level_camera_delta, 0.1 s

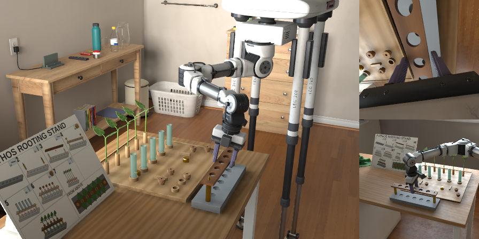R 167 670 1368, -14 99 6, 91 15 -39, 52. Base. Camera 775, 1 35 94, 100 -2 0

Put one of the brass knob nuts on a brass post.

R500495500500500500507 B500500500
